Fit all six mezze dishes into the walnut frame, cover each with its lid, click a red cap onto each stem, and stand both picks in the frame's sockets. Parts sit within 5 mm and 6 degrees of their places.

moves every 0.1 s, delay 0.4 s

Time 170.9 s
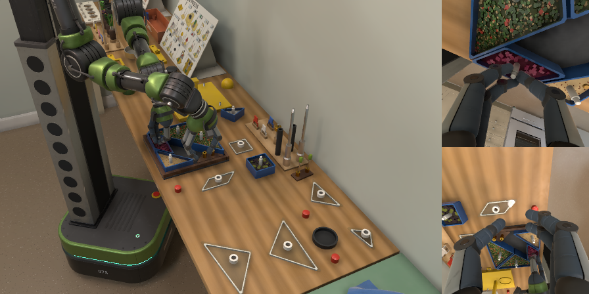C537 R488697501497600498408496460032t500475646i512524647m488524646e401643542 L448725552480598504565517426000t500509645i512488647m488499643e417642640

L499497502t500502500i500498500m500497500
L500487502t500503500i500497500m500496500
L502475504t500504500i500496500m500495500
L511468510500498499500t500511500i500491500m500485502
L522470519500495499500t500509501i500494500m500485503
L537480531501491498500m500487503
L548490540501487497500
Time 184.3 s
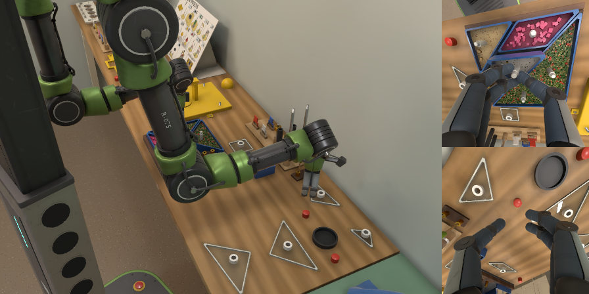C537 R566712478499600496478496403032t500475646i512524647m488524646e482657432 L465713552497599485480514597000t500510645i512490647m488499643e391659508

L499514500
L499517500
L499519500
L498518500
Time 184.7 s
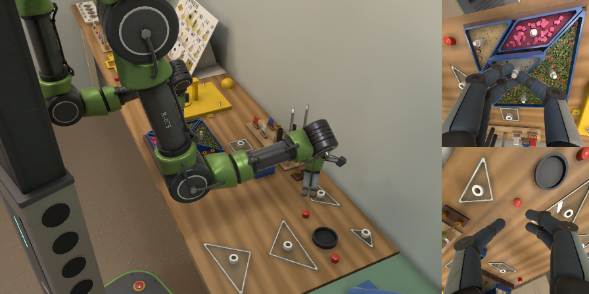C537 R566712478499600496478496403032t500475646i512524647m488524646e482657432 L465715552498599485481514597000t500510645i512490647m488499643e390659508

L496516501
L495513502
L495509502
L497506501
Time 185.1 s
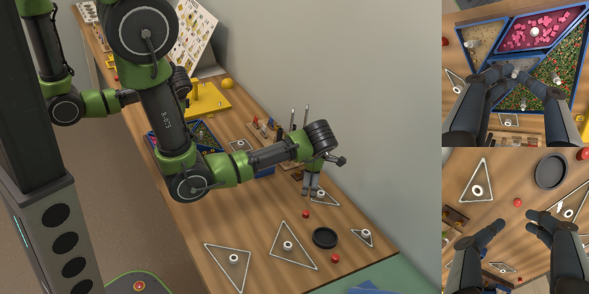C537 R566712478499600496478496403032t500475646i512524647m488524646e482657432 L465720552498599485481514597000t500510645i512490647m488499643e391659508

hold
hold
L499499500
hold
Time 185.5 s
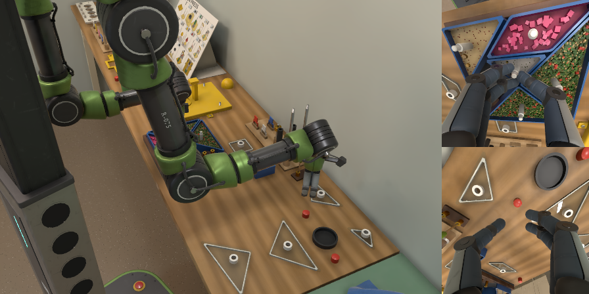C537 R566712478499600496478496403032t500475646i512524647m488524646e482657432 L464725553498599485481514597000t500510645i512490647m488499643e390659507

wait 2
Lt500493497i500516492
L499501500t500497499i500508497m500501500
Lt500501500i500499500m500499500
L499501500t500502500i500498500m500498500
L499499500t500503500i500497500m500497500
L500487499t500504500i500497500m500495500
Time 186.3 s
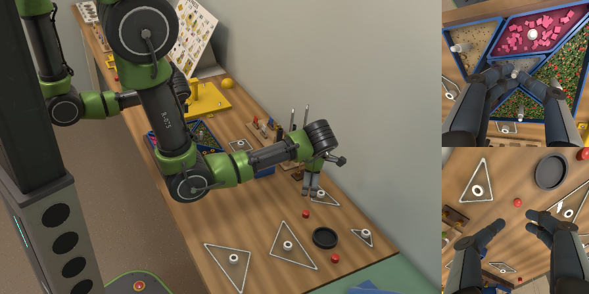C537 R566712478499600496478496403032t500475646i512524647m488524646e482657432 L464725553498599485481514597000t500510645i512490647m488499643e390659507

L504474498t500509500i500492499m500487501
L516467494501502499500i500492499m500485502
L531470490501505498500m500486503
L549481484501508498500t500503500i500497500
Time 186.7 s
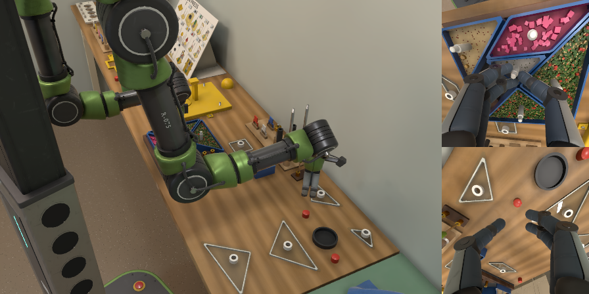C537 R566712478499600496478496403032t500475646i512524647m488524646e482657432 L464725553498599485481514597004t500513645i512487647m488498643e390659507

L563491480501509497500
L571497476501510497500m500497500
L574499475501511497500m500498500
L574499475501511496500
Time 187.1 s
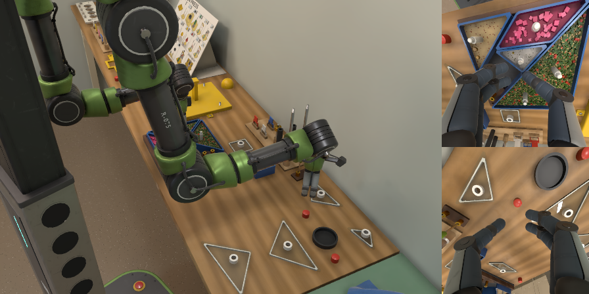C537 R566712478500600496478496403032t500475646i512524647m488524646e482657432 L470715551499599486484513598023t500521645i512479646m488483645e395659509

L573500475501511496500
L573500475500511496500
L572500476500511496500
L571502477500510496500
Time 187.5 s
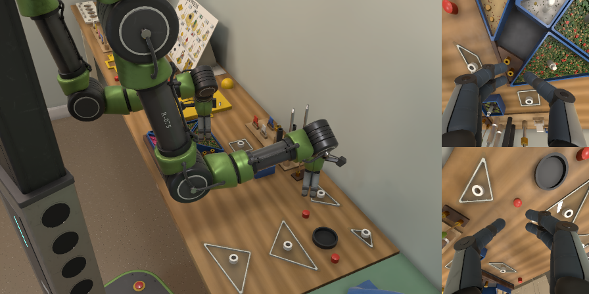C537 R566712478500600496478496403032t500475646i512524647m488524646e482657432 L495714543500599488496512599026t500522645i512479646m488479646e413656513

L565505479500509496500
L549512484500507496500
L531517490500505497500
L514515495
